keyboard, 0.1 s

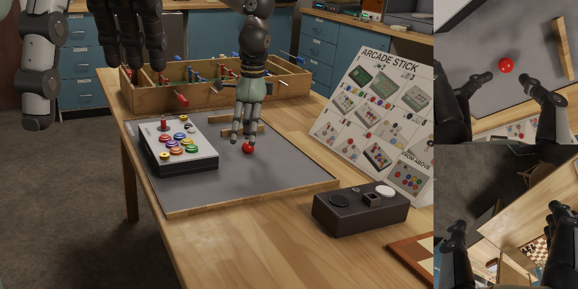R -93 90 310, 0 100 0, 23 0 97, 126, tips 0 -75 145, 23 74 147, 0 74 147, -23 74 147. L 95 424 975, 0 100 0, 23 0 97, 42, tips 0 31 145, 23 -100 132, 0 -29 146, -23 -102 129. Base. Camera 507, 1 44 90, 100 -2 0

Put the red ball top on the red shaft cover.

L> f4
